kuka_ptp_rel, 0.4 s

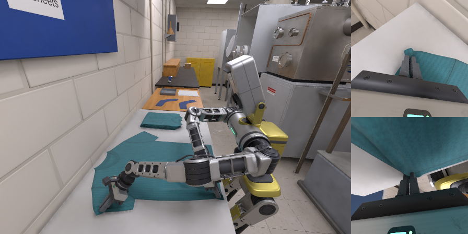R joints 98 -20 -107 84 -52 61 -74, 190 197 867, -45 13 -88, -27 -96 0, 5. L joints 96 26 -124 58 -115 52 -97, 694 312 868, 58 36 -73, 53 -85 0, 5. Torso joints 354. Base. Camera 383 753 1501, 4 -91 -41, -100 -6 4

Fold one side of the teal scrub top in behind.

R: PTP_REL {A1 1.28, A2 1.78, A3 1.07, A4 2.86, A5 -0.47, A6 -1.10, A7 0.44}
R: GRIP(6.6)
L: PTP_REL {A1 2.44, A2 0.76, A3 0.53, A4 2.15, A5 0.63, A6 1.40, A7 -1.41}
L: GRIP(0.0)
